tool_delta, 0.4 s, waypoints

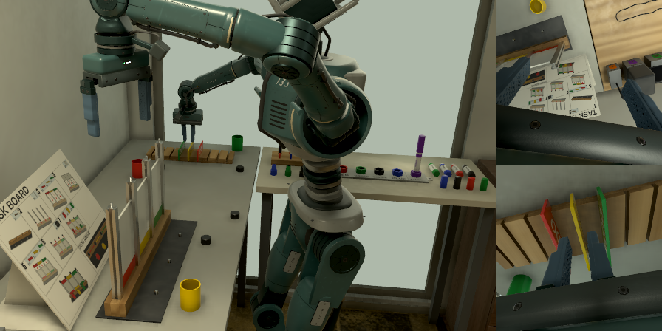R -214 668 1938, 1 98 19, -100 -1 7, 20. L -217 274 877, 0 100 0, -56 0 -83, 110. Base. Camera 763, 1 37 93, 100 -3 0

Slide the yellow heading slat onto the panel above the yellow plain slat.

R471500541500500501496 L500500500 B500500500
